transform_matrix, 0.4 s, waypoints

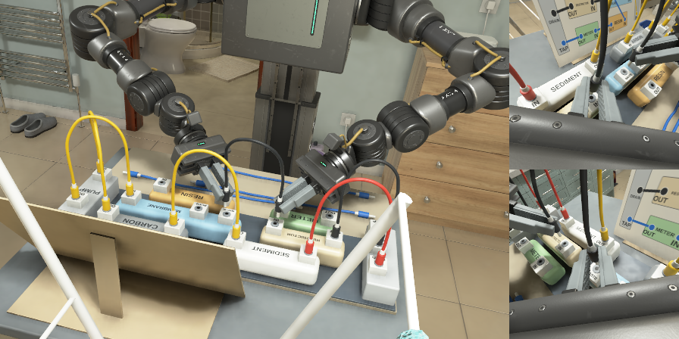R 655 6 128, 56 71 -42, 79 -62 1, 14. L 651 127 129, 59 -65 -49, -74 -67 0, 14. Base. Camera 1370 210 648, -83 -17 -53, -25 96 9
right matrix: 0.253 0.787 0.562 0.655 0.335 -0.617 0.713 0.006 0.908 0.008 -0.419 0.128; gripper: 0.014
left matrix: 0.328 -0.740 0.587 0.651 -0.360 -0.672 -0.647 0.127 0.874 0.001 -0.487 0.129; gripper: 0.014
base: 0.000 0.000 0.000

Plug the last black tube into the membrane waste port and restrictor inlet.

right matrix: 0.259 0.788 0.559 0.654 0.330 -0.616 0.715 0.008 0.908 -0.001 -0.419 0.123; gripper: 0.000
left matrix: 0.324 -0.740 0.589 0.651 -0.353 -0.672 -0.650 0.125 0.878 0.002 -0.479 0.123; gripper: 0.000
